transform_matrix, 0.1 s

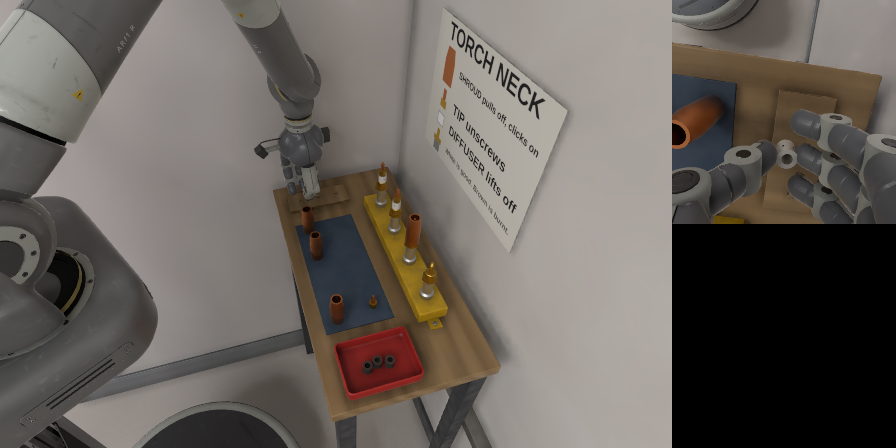R 601 168 926, 0 0 -100, 41 91 0, 13, tips 0 -17 175, 30 14 177, 0 19 179, -30 15 177. Base. Camera 126 -442 1611, 47 50 -73, 71 -71 -3
matrix: -0.913 0.408 -0.004 0.601 0.408 0.913 -0.003 0.168 0.002 -0.004 -1.000 0.926; gripper: 0.013; thumb: 0.000 -0.017 0.175; index: 0.030 0.014 0.177; middle: 0.000 0.019 0.179; ring: -0.030 0.015 0.177
base: 0.000 0.000 0.000

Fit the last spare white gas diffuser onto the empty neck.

matrix: -0.912 0.410 -0.008 0.598 0.410 0.912 -0.002 0.124 0.007 -0.005 -1.000 0.953; gripper: 0.000; thumb: 0.000 -0.013 0.174; middle: 0.000 0.013 0.177
